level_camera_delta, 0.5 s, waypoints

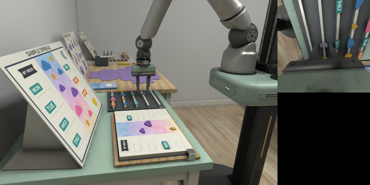R 23 310 937, 0 100 0, -99 0 -16, 37. Base. Camera 356, 0 33 94, 100 -1 0

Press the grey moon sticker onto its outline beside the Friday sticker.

R500512499
